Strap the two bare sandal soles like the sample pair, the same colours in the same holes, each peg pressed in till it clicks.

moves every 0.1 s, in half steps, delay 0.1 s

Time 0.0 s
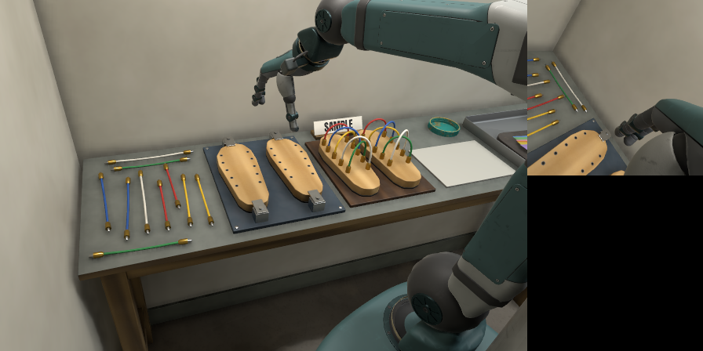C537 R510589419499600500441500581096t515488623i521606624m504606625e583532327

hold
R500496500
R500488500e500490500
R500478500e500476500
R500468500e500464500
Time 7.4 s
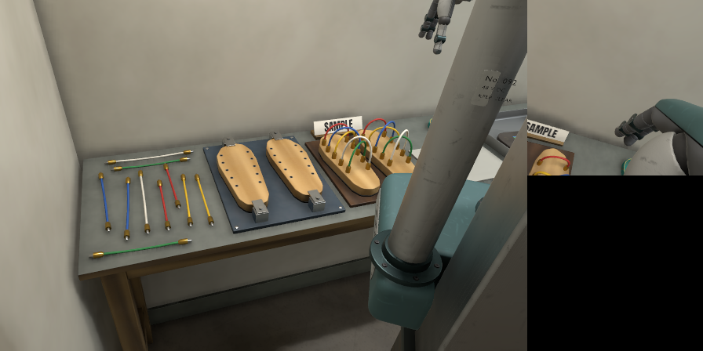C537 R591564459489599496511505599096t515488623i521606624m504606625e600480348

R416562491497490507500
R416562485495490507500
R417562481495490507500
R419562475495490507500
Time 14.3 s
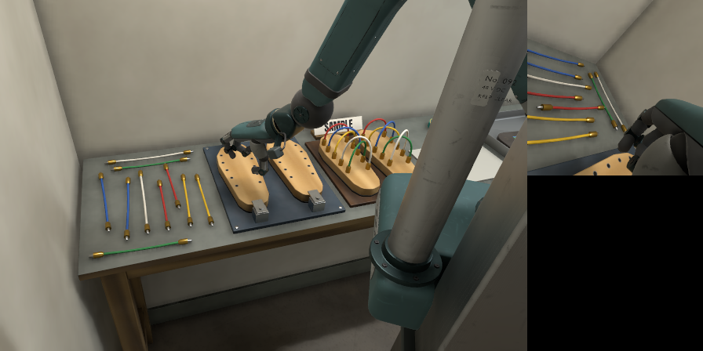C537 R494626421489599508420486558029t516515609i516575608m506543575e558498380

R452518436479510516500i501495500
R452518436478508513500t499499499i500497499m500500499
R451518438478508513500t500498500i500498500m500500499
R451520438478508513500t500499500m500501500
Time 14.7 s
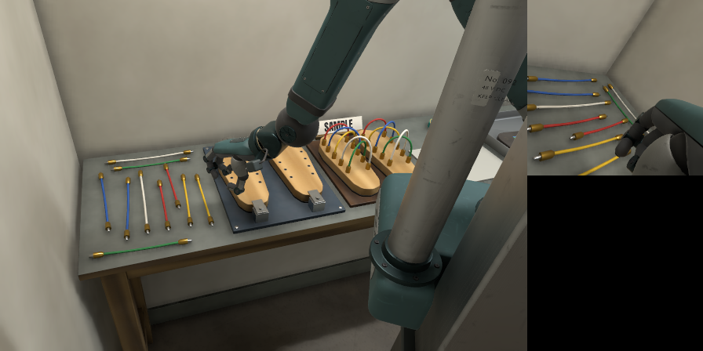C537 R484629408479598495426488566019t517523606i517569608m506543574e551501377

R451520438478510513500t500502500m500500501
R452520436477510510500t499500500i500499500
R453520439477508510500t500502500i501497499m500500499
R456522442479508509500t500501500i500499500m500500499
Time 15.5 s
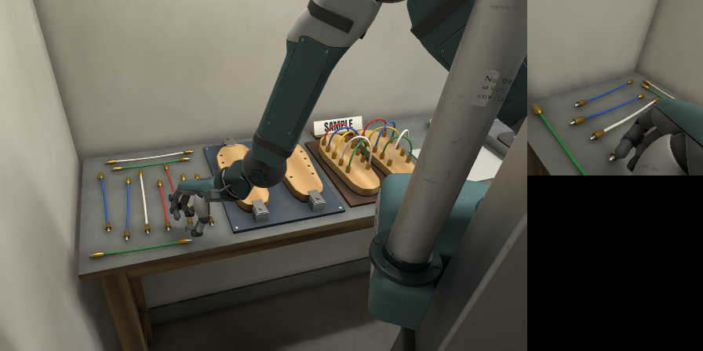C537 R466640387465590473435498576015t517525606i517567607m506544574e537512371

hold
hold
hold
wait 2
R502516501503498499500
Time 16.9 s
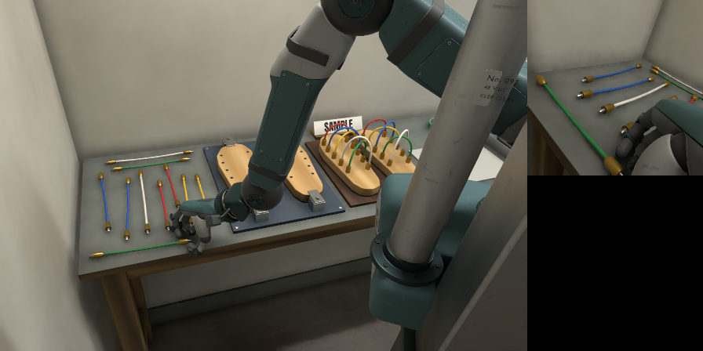C537 R467652387467591474433497574016t517526605i517569607m506544574e530523373

Rt499499503
R499508502500500500500t499498503
R499506502i500501501
R499504502t499498503
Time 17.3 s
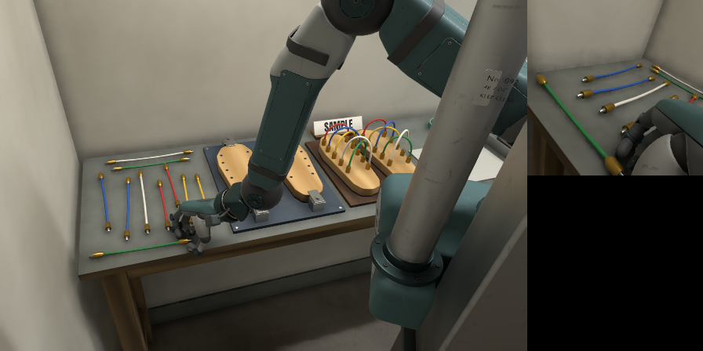C537 R467652387467591474433497574015t517526605i517569607m506544574e530523373

hold
Rt500498504
Rt500497503
hold
Rt501503502i501495500
Rt501504500
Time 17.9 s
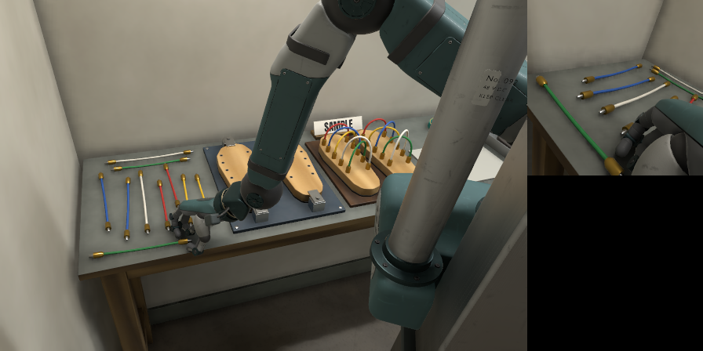C537 R467652387467591474433497574016t517526607i517569608m506544574e530522373

Ri500494500
Ri500494500
Rt499502500i500495500
Ri501494500
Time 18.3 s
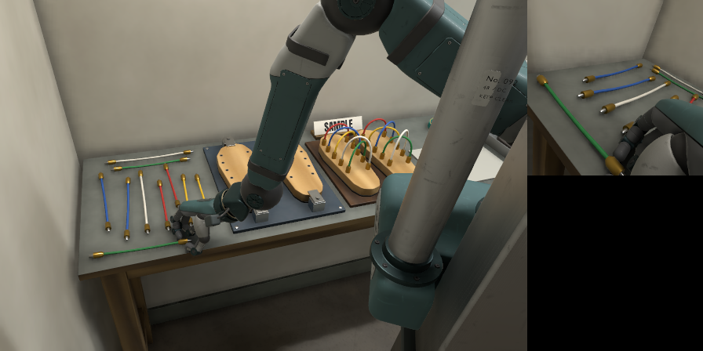C537 R467652387467591474433497574009t519529606i518562608m506544574e530522373

Rt499503501i501495500
R501504503t499504501i501495500
Rt499505501i501495500
Rt499501500i500499499
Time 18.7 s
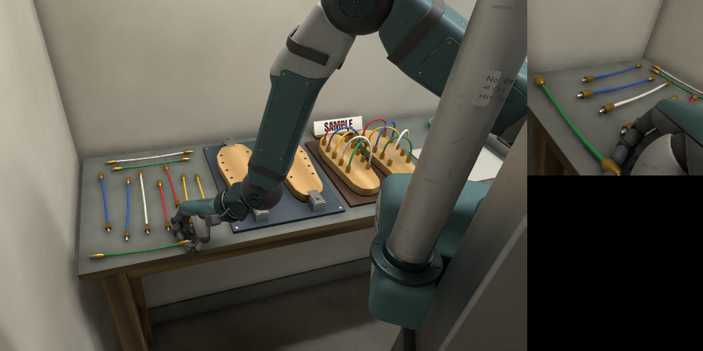C537 R467652387467591474433497574004t519531607i519557609m506544574e530522373

Rt499502498i500497497m500500498
Rt499504497i501496496m500500497
Rm500500497
Rt499504499i501495498m500500497
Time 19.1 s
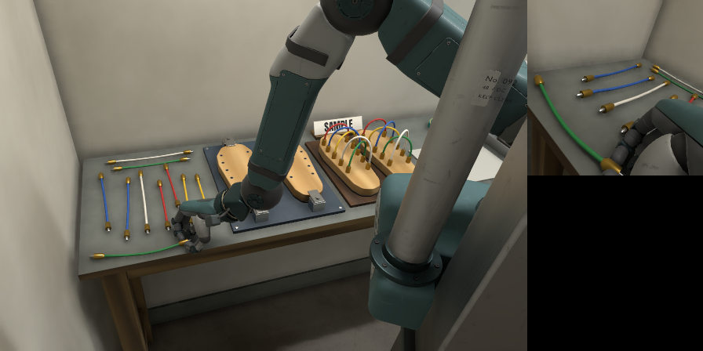C537 R467652387467591474433497574002t519533605i519556607m506544572e530523373

Rm500500497
Rm500500497
Rm500500497
hold
R500496500m500500497
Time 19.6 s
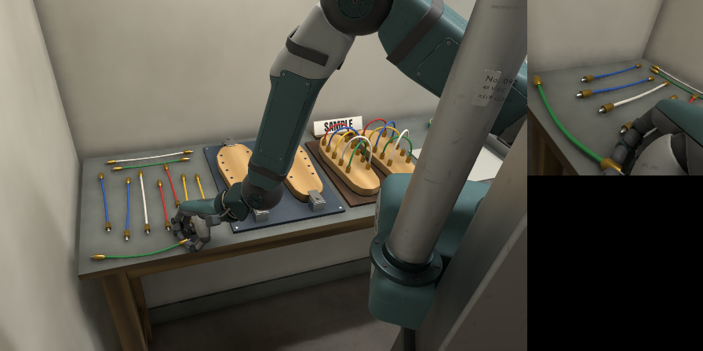C537 R467652387467591474433497574001t519534605i519556608m506544568e530523373

R500490500
R500484500t500501499m500500497
R500482500t499500500i500496499m500501498
R500488500t499499500i500497499m500501500
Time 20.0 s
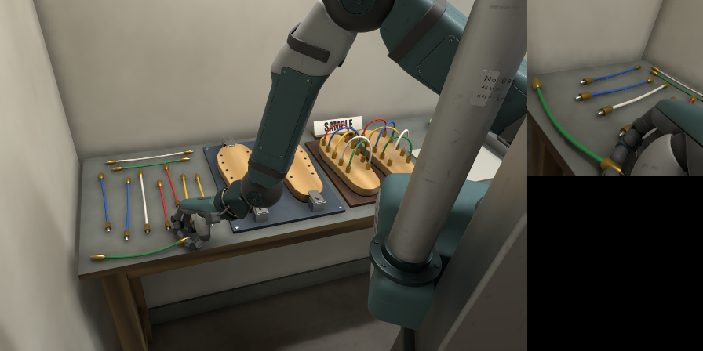C537 R467650387467591474433497574001t518534606i519556608m506544565e531521373

Rm500500502
Rt500500499
hold
R501496498t501502499i501497498m500500501
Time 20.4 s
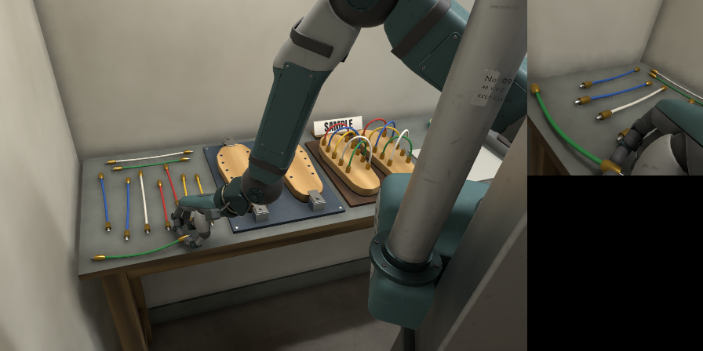C537 R467649387467591474433497574002t518533606i518556608m506544566e532520373

R500480500t501503499i501495497m500500499
R500458500m500501498
R502434501t500504498i501494497
R503416499m500501498
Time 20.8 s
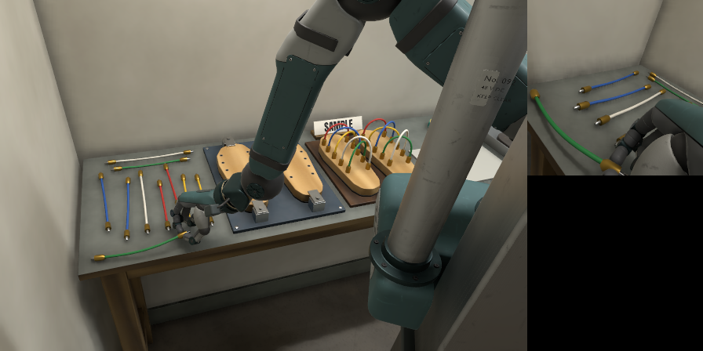C537 R467645387467591474433497574002t519534606i519556608m506544565e534517372

R504402501504496495500
R505400504506490490500
R508414507511484483500t500504498i501493496
R513436511515478478500t500503499i501494497
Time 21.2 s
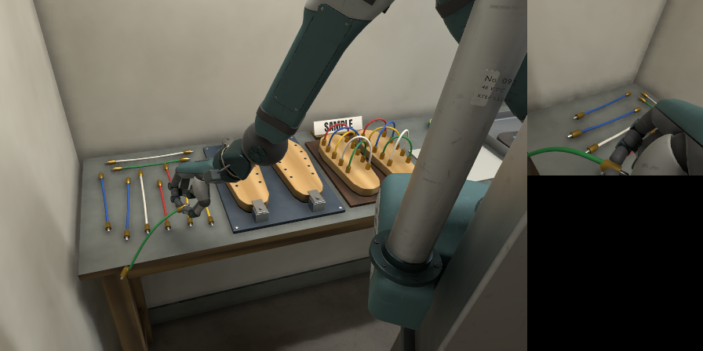C537 R468626388471592475431497572001t518534606i519556608m506545563e545502368

R514452514516474476500
R514458514516474476500
R515462512514472475500m500500499
R515464512514472475500t500504498
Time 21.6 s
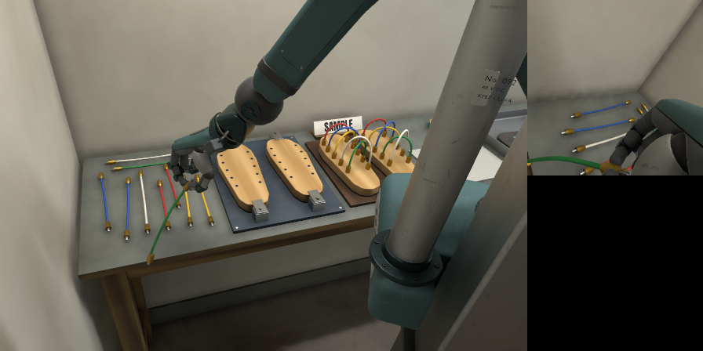C537 R471615391490598482419502559002t518534606i519556608m506545563e554495366

R513468511512472475500
R513474511511470476500
R513482511511470476500
R513490511509470478500
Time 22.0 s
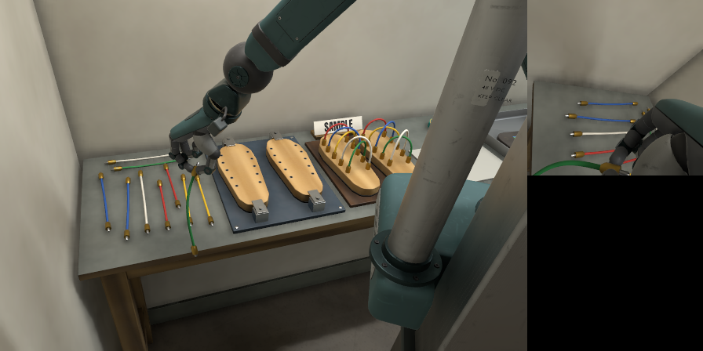C537 R475608393510599491410513542002t518534606i519556608m506545562e557493365

R512496513509470478500
R512498513506468479500
R511500511506468479500
R511500511504468478500
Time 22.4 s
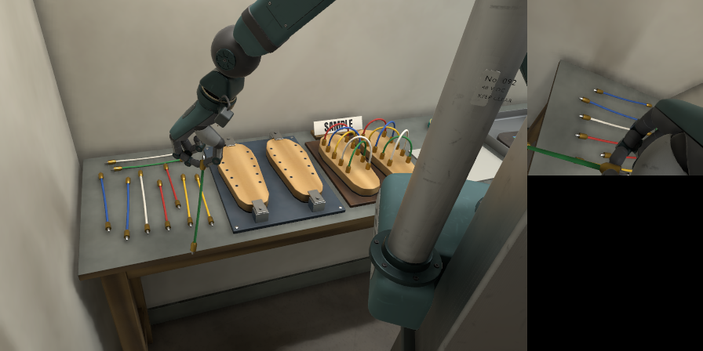C537 R478607396527596501406526522002t518534606i519556608m506545562e556494366

R513500511504468478500
R513500511503466480500
R514500509503466482500
R513500511501466481500
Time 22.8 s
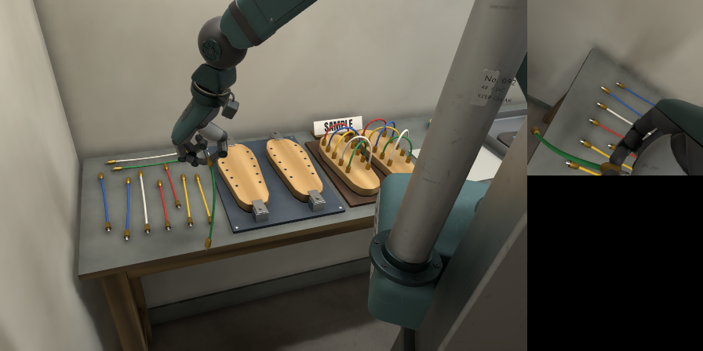C537 R481607399539591512408539501002t518534606i519556608m506545562e553496368

R515500512499466480500
R515502512499466480500
R515500512498466482500
R515500512496466483500
